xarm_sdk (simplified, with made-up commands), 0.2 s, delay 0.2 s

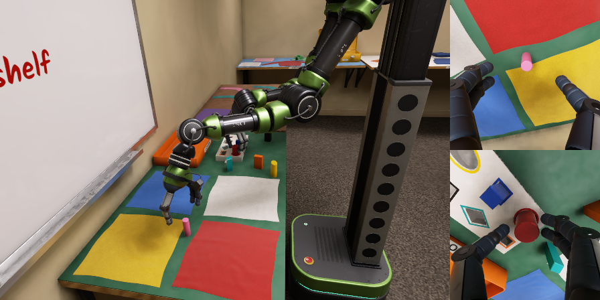R 516 76 59, -1 2 -100, -81 58 2, 45, tips 0 -31 145, 12 31 147, -12 31 147. L 593 565 94, 0 0 -100, 43 90 0, 90, tips 0 55 145, 12 -53 147, -12 -53 147. Base. Camera 314 1162 614, 20 -87 -46, -98 -20 -6
right.set_servo_cartesian([516.5, 76.1, 59.5, 178.8, 0.7, -125.4])
right.set_gripper_position(305)
right.move_thumb(0.0, -31.5, 145.1)
right.move_index(11.5, 30.7, 146.5)
right.move_middle(-11.5, 31.0, 146.7)
left.set_servo_cartesian([592.7, 565.4, 93.7, -180.0, 0.1, 154.6])
left.set_gripper_position(609)
left.move_thumb(0.0, 54.5, 145.1)
left.move_index(11.5, -52.9, 146.8)
left.move_middle(-11.5, -52.9, 146.8)
base.move(0.0, 0.0, 0.0)

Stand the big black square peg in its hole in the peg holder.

right.set_servo_cartesian([516.6, 76.1, 75.7, 178.8, 0.7, -125.4])
right.set_gripper_position(306)
right.move_thumb(0.0, -31.6, 145.1)
right.move_index(11.5, 30.8, 146.4)
right.move_middle(-11.5, 31.2, 146.6)
left.set_servo_cartesian([592.7, 565.4, 93.6, -180.0, 0.1, 154.6])
left.set_gripper_position(612)
left.move_thumb(0.0, 54.6, 145.0)
left.move_index(11.5, -53.1, 146.1)
left.move_middle(-11.5, -53.1, 146.1)
base.move(-0.2, -0.1, 0.0)
